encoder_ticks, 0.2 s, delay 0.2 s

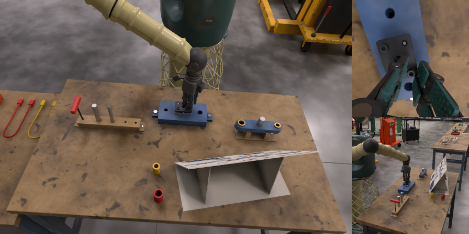R joints 121 41 49 123 100 62 -160, 608 -153 951, 0 0 -100, -77 63 0, 20. Torso joints 664. Camera 1292 -349 1744, -60 12 -79, 13 99 6
3424,2518,2605,3447,3189,2754,228,20,664

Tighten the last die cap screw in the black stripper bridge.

3423,2517,2606,3447,3189,2754,229,0,664
